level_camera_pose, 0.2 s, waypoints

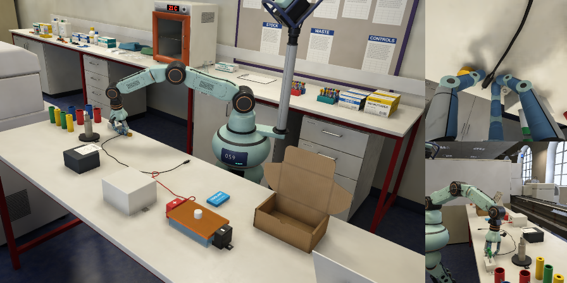R -468 781 1806, 8 98 15, -75 -4 66, 15, tips 0 -30 147, 7 4 147, -8 4 147. Base. Camera 1697, 2 41 91, 100 -5 0
R383695702508598515425496566015t500500500i500500500m500500500 B500500500

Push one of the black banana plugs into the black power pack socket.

R383696702508598515425496566009t500506500i496498500m504498500
